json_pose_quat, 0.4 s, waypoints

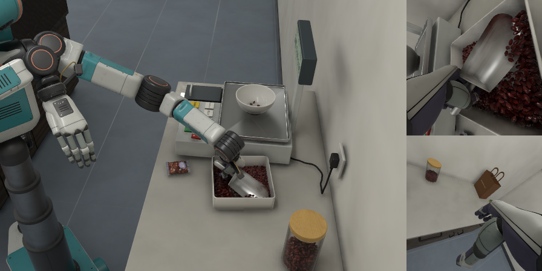R 443 86 389, 0 0 -100, 100 0 0, 93, tips 15 -10 122, 21 103 119, 4 105 123, -13 105 119, -28 101 98. L 486 542 35, -34 -28 -90, 7 -96 28, 0, tips 16 -49 120, 25 -54 121, 5 -39 117, -8 -29 63, -17 -31 56. Camera 1237 -175 1089, -59 49 -64, 63 78 1
{"right": {"position": [0.443, 0.086, 0.389], "rotation": [0.001, -0.707, -0.707, 0.000], "gripper": 0.093, "thumb": [0.015, -0.010, 0.122], "index": [0.021, 0.103, 0.119], "middle": [0.004, 0.105, 0.123], "ring": [-0.013, 0.105, 0.119], "little": [-0.028, 0.101, 0.098]}, "left": {"position": [0.486, 0.542, 0.035], "rotation": [0.144, 0.974, 0.012, -0.177], "gripper": 0.000, "thumb": [0.016, -0.049, 0.120], "index": [0.025, -0.054, 0.121], "middle": [0.005, -0.039, 0.117], "ring": [-0.008, -0.029, 0.063], "little": [-0.017, -0.031, 0.056]}}

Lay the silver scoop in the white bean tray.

{"left": {"gripper": 0.010, "thumb": [0.015, -0.030, 0.121], "index": [0.023, -0.064, 0.123], "middle": [0.005, -0.055, 0.121], "ring": [-0.009, -0.031, 0.074], "little": [-0.017, -0.031, 0.061]}}
